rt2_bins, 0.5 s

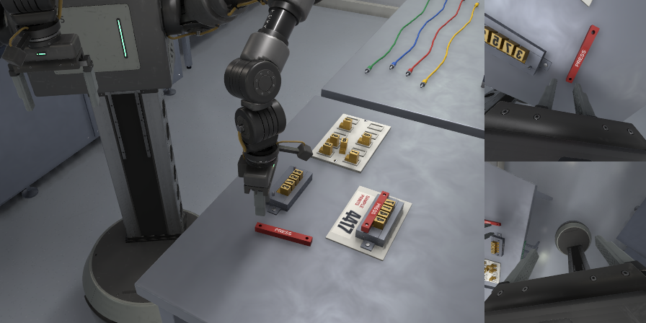R 456 17 318, 0 0 -100, 0 -100 0, 110. L 501 379 68, -1 0 -100, 96 -28 -1, 32. Camera 1259 333 779, -79 1 -62, 5 100 -5

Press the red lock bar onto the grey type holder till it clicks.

0 128 128 128 128 128 128 0 136 122 108 129 127 100 180
